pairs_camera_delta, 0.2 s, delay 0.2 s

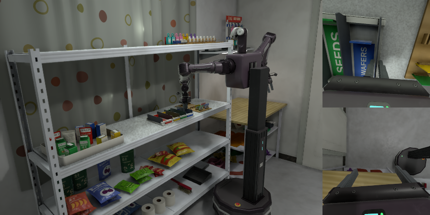R 1114 -175 2441, 30 95 9, -61 26 -74, 110. L 220 23 2198, 4 97 26, 77 -20 61, 13. Base. Camera 633, -5 -97 -26

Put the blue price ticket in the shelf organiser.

R: position x=+0 y=+0 z=+0 | L: position x=-1 y=-14 z=-4 grip=+3 | base forward=+0 left=+0 turn_left=+0.0
